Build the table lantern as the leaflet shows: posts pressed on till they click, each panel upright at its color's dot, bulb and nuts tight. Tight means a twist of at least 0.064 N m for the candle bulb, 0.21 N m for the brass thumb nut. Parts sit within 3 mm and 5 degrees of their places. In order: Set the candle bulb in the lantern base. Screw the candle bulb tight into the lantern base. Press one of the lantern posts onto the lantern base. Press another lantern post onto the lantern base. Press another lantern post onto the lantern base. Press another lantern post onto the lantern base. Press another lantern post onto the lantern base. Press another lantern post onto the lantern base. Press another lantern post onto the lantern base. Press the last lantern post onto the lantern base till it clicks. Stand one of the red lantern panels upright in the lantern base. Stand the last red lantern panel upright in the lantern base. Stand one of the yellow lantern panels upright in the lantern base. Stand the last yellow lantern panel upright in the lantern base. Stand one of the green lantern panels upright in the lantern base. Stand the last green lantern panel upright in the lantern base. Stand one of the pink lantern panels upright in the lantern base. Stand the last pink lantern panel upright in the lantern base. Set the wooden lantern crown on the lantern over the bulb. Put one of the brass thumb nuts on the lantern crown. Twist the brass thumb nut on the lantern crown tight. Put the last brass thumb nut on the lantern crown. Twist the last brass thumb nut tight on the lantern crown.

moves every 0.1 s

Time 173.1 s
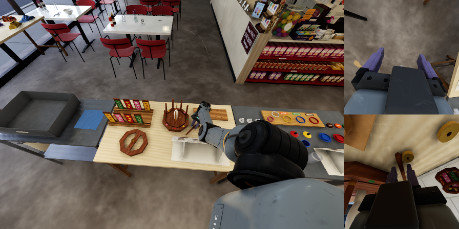C555 R548734384473593473570500429029e548639321 L457682206483598507541500591094e523644133 E434555

R500508501
hold
hold
R500501499
hold
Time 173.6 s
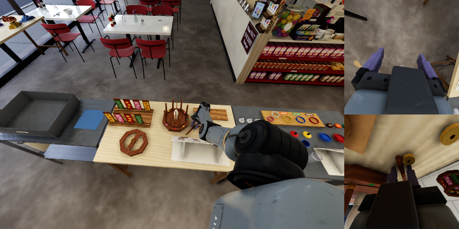C555 R548735384473593474570500429029e549638323 L457682206483598507541500591094e523644133 E434555

R500500500500500500471
hold
hold
hold
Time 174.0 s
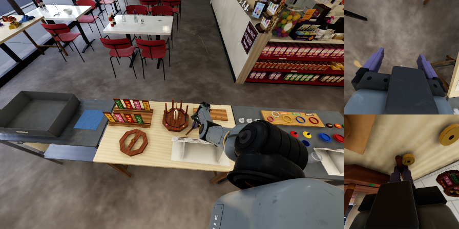C555 R548735384473593474570500429012e549638323 L457682206483598507541500591094e522644133 E434555

hold
R500500500
hold
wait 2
R500492500
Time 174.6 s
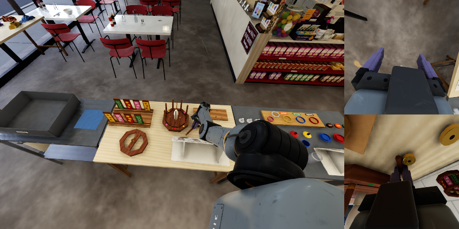C555 R548735384473593474570500429011e549638323 L457682206483598507541500591094e523644133 E434555

R500483500
R499480500
R499482500
R500489500
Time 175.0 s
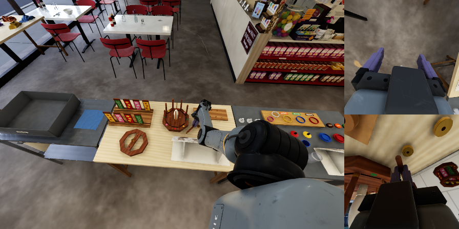C555 R548728384473593474570500429011e546641318 L457682206483598507541500591094e522644133 E434555

hold
R500499500
hold
hold
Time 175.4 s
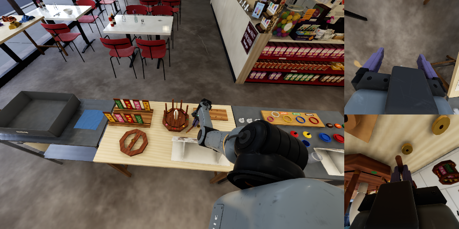C555 R548726384473593474570500429011e546641317 L457682206483598507541500591094e522644133 E434555

R500496500e500496499 L500496500e500496500
R500488500e500489499 L500488500e500488500
R500481500e500482499 L500480500e500482500
R500476500e499481498 L500476500e500480501
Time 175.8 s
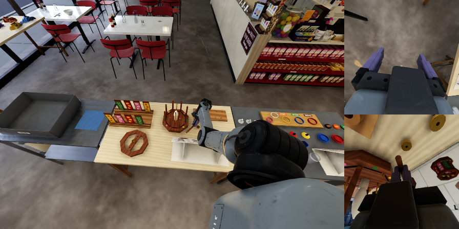C554 R546727384473593474570500429011e545643317 L456683206483598507541500591094e521645133 E434555

R500477499e499481498 L500477500e500480501
R500479500e500480499 L500479500e500480501
R500480500e500480500 L500480500e500480500
R500480500e500480500 L500480500e500480500
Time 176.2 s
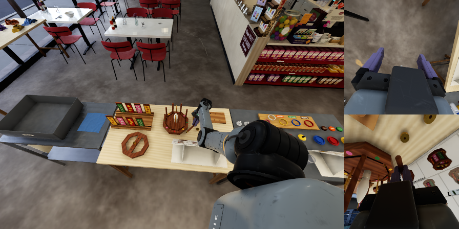C555 R545728384473593474571500429011e544644317 L455683206483598507541500591094e521647134 E434555

R500481500e500480500 L500480500e500480500
R500483500e500479501 L500483500e500480499
R500489500e500480503 L500489500e500482498
hold
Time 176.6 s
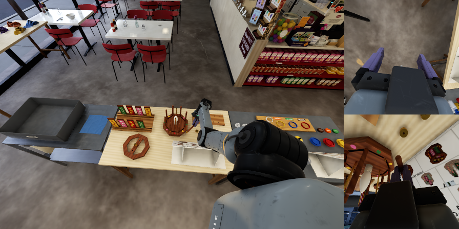C555 R545728384473593474570500429011e544642317 L455683206483598507541500591094e520645133 E434555

L500500500
hold
hold
hold
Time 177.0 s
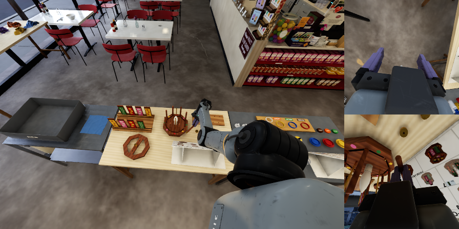C555 R545729384473593474570500429011e544643317 L455685206483598507541500591094e520646133 E434555

R501496501503495496500
R501493503506490493500
R499494502508488493500
R499495503509487494500
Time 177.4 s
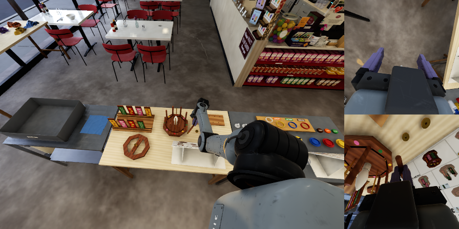C555 R545727385485597480580500440011e544646312 L455685206483598507541500591094e520646133 E434555

R500496503510486494500
R499496504511487494500
R498496504511487494500
R497496504511487495500
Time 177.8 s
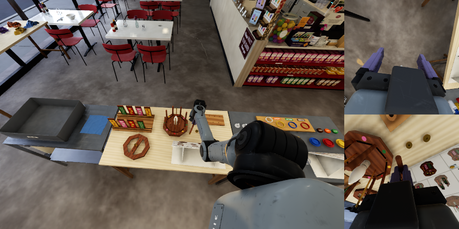C555 R544725387498600494591500458011e546650303 L455685206483598507541500591094e520646133 E434555

R497497505511486496500
R497497505511486496500
R496497504511487496500
R495497504512487497500
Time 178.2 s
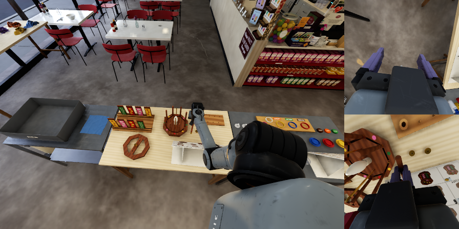C555 R543723389503599512598499478011e549652295 L455685206483598507541500591094e520646133 E434555

R494498505512487498500
R494498504512487499500
R494497504512486500500
R494497503512486500500
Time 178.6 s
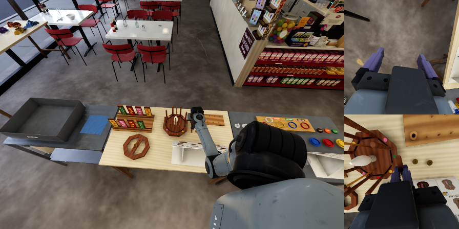C555 R540722391500595530600500499011e551654287 L455685206483598507541500591094e520646133 E434555

R493497504513487500500
R492497504513487501500
R492497503512487502500
R493496502512487502500
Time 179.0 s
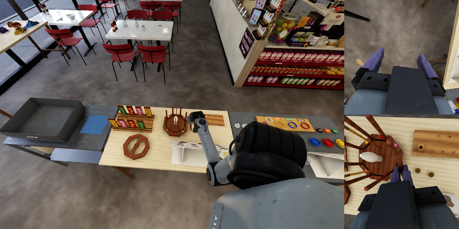C555 R536721392491588547598500519011e552654279 L455685206483598507541500591094e520646133 E434555

R493495501512486503500
R493495501511486504500
R492495501511487505500
R492494501511487505500
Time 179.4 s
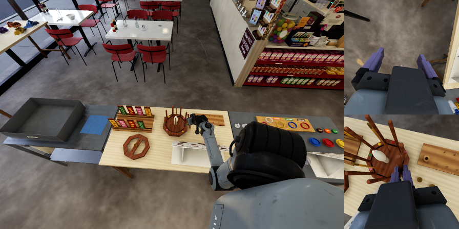C555 R533718393475578558592500539011e553654275 L455685206483598507541500591094e520646133 E434555

R493494499511486505500
R494494499511486506500
R494494499510486507500
R494494498510486507500
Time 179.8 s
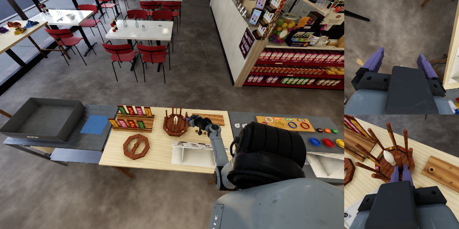C555 R530716392456565562582500558011e559654274 L455685206483598507541500591094e520646133 E434555

R495498498510486507500
R497503498509487508500
R497503499508487509500
R497504499508486509500
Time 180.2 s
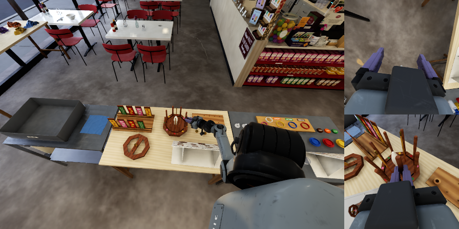C555 R528717392436549559568500573011e566653281 L455685206483598507541500591094e520646133 E434555

R497506498508486509500
R498507498506488508500
R500510499503493505500
R501513500501497502500
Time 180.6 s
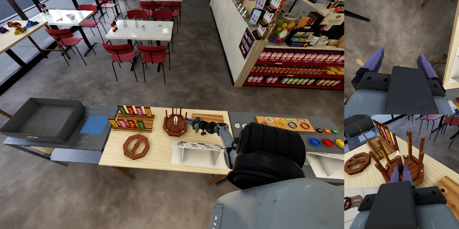C555 R528720391424538552557500582011e573649295 L455685207483598508541500591094e520646133 E434555

R499510499
hold
R500500500
hold
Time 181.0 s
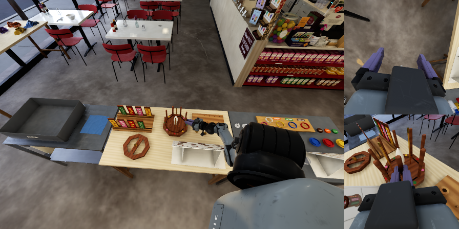C555 R528722391423538552556500583011e573649298 L455685206483598507541500591094e520646133 E434555

hold
R500503500
R500506501
R500507501
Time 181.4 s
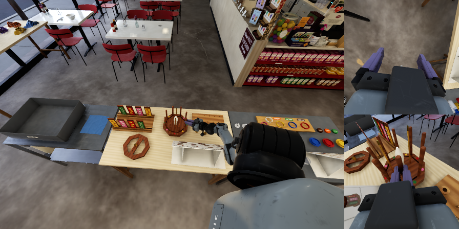C555 R528724391423537552556500583011e573648300 L455685206483598507541500591094e520646133 E434555

R500506500500500499500
R500504500
hold
hold
hold
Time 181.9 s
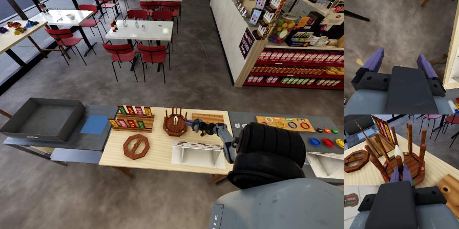C555 R528725391424538552556500583011e573648301 L455685206483598507541500591094e520646133 E434555

R500503500
R500507500
R500508500
R500507500
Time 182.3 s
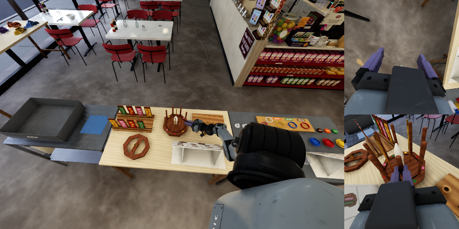C555 R528727391423538552556500583011e573647304 L455685206483598507541500591094e520646133 E434555

R501506500
hold
hold
R500502499
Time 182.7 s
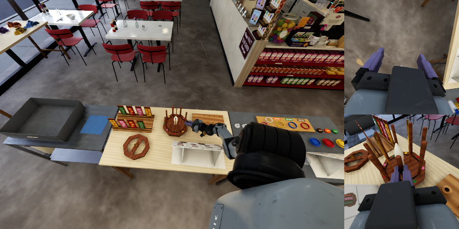C555 R528727391423537552556500583011e573646306 L455685207483598507541500591094e520646133 E434555

R500499499
R501498500
hold
hold
R501498500500500500515
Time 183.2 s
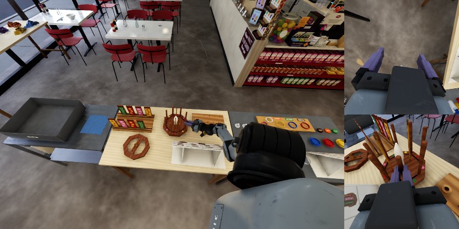C555 R528727391424538552556500583011e573647303 L455685206483598507541500591094e520646133 E434555

R500498500500500500514
hold
hold
R501499500
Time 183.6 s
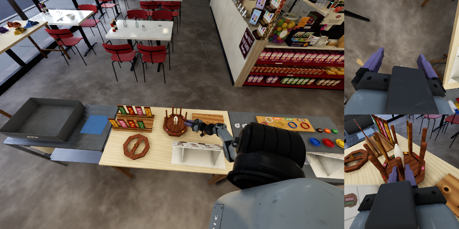C555 R527726391424538552556500583026e573647303 L455685207483598507541500591094e520646133 E434555

hold
hold
hold
R506495496
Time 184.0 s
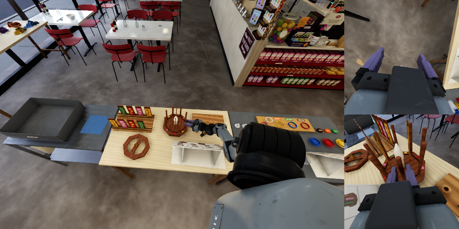C555 R528726391424538552556500583025e573647303 L455685207483598507541500591094e520646133 E434555

R513490492
R516488490497503497500e502508467
R516486493495506493500
R512487497493507490500
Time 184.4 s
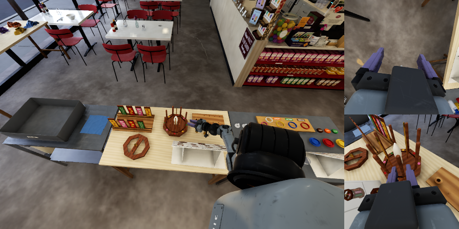C555 R535721387430547554561500579025e574650289 L455685206483598507541500591094e520646133 E434555

R509490502491509488500
R507491504490510488500
R505491502489509489500
R506492502489509489500
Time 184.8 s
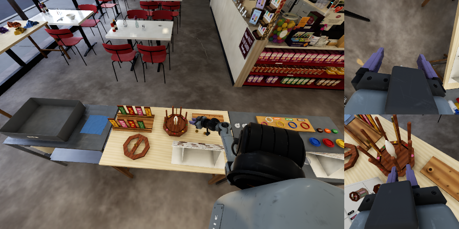C555 R538717388448567553572500570025e571652279 L455685206483598507541500591094e520646133 E434555

R506492503489510489500
R505492502488510490500
R506491502488509490500
R507491502488509490500e491501510
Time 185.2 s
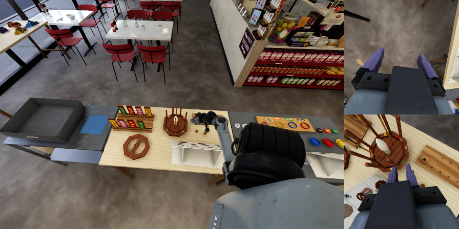C555 R541713389467582546581500558025e569653279 L455685206483598507541500591094e520646133 E434555

R506491501487509491500
R505491500486509492500
R506491501486509492500
R506491501486509492500
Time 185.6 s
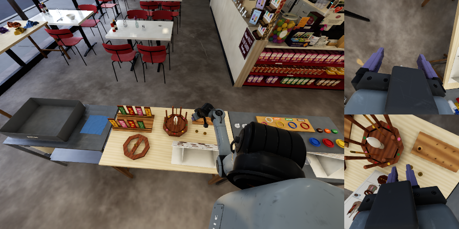C555 R544709389484594531589500546025e563653286 L455685206483598507541500591094e520646133 E434555

R506491500486509492500
R505490499485509493500
R505490499485509494500
R504490500485509495500
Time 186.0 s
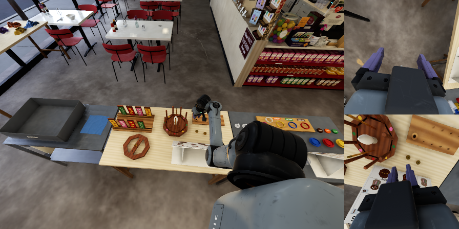C555 R546704389496599511594500533025e552652297 L455685206483598507541500591094e520646133 E434555

R504491500486508495500
R502494500491505497500
hold
hold
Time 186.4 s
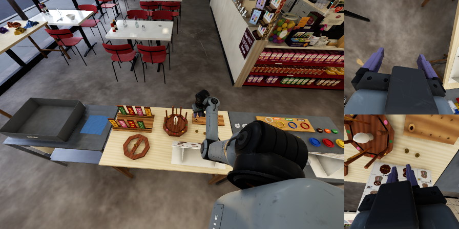C555 R547702389500600500596500527025e547649304 L455685206483598507541500591094e520646133 E434555

hold
R498497505500505500503
R496495510500511500500
R495494512500516500500
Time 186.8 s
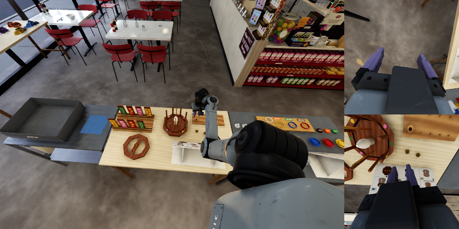C555 R546701392500600500599500516025e547649306 L455685207483598507541500591094e520646133 E434555

R496494511500518500500
R496494510500519500503
R496493511500519500496
R496493511500519500500
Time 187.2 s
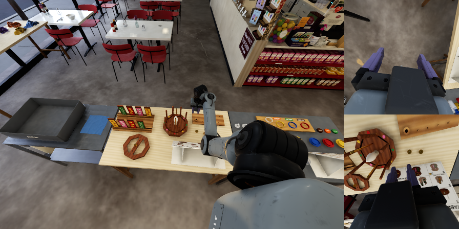C555 R544698397500600500599500486028e547648309 L455685206483598507541500591094e520646133 E434555

R496494511500519500500
R496495511500518500506
R496493511501518500500
R496493511501519500500
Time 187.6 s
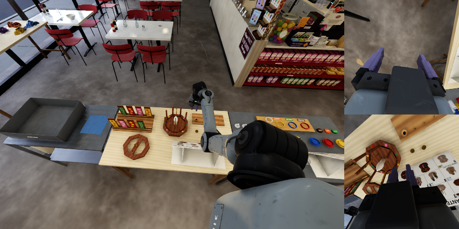C555 R542695401500600500591500459024e547646313 L455685206483598507541500591094e520646133 E434555

R496494510500519500500
R497493511500519500500
R496492511500518500500
R496492510500518500500
